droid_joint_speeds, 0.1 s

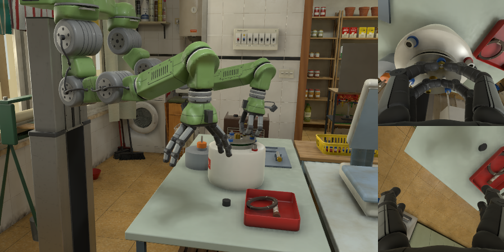R joints 23 -2 88 27 61 -149 -3, 506 -376 229, 0 1 -100, 76 66 0, 126, tips 19 -85 140, 18 85 140, -18 85 140, -18 -85 140. L joints -12 46 25 32 127 146 -114, 625 59 188, -17 -7 -98, 36 -93 0, 7, tips 19 12 130, 18 -12 130, -18 -5 130, -18 6 130. Torso joints 755. Base. Camera 646 -1235 503, -19 96 -21, 98 19 1

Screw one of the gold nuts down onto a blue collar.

[0.00, 0.01, 0.01, -0.02, 0.01, -0.01, 0.01, 0.00, 0.000, 0.000, 0.000, 0.000, 0.000, 0.000, 0.000, 0.000, 0.000, 0.000, 0.000, 0.000, -0.10, 0.06, 0.31, -0.60, -0.15, -0.30, -1.80, 1.00, 0.000, 0.000, 0.000, 0.000, 0.000, 0.000, 0.000, 0.000, 0.000, 0.000, 0.000, 0.000, -0.005, 0.000, 0.000, 0.00]
